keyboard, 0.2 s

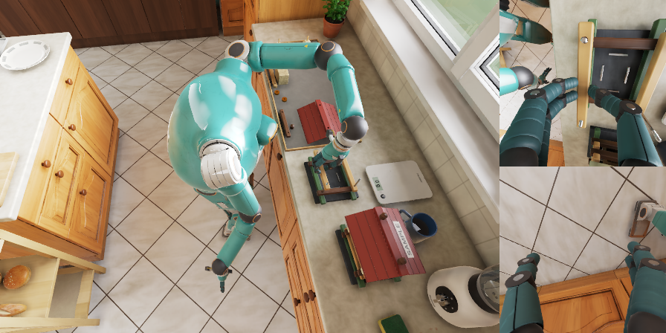R -131 1452 207, 1 100 0, 9 0 100, 126, tips 0 -75 146, 12 74 147, -12 74 147. L 264 850 486, -17 99 -1, 98 17 13, 12, tips 0 15 145, 12 -14 146, -12 -14 147. Base. Camera 1866, 0 86 50, 100 0 0

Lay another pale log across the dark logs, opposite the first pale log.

L> f29 x12
